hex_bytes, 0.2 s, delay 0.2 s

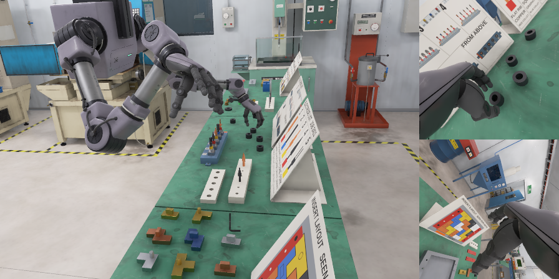R -46 222 727, -9 82 -57, 89 -19 -41, 96, tips 15 -12 123, 26 105 124, 5 106 125, -16 106 122, -40 102 103. L 199 621 1711, 0 100 0, -85 0 52, 44, tips 15 -17 124, 23 -77 125, 5 -76 125, -11 -40 66, -27 -37 59. Base. Camera 666, -2 38 93, 100 6 0

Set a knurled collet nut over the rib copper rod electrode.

8008008008008008000008008008008008008008008008008008008008008008008037F584180080080089F800800800800800800800800800800800800800800800800800800
